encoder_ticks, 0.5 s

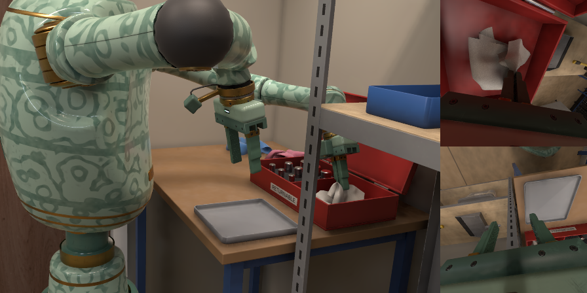R joints 110 50 -103 138 -122 90 -148, 355 -157 196, 18 10 -98, -50 87 0, 60. L joints 73 22 -72 64 -124 80 39, 610 92 74, 17 -37 -91, 38 -83 40, 3. Torso joints 370. Base. Camera 316 -1037 449, -1 97 -25, 100 2 5
3295,2614,876,3617,655,3073,366,60,2878,2293,1225,2777,633,2953,2497,3,370,0,0,2048

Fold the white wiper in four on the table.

3295,2614,876,3617,655,3073,366,60,2860,2301,1196,2759,620,2955,2483,0,370,0,0,2048
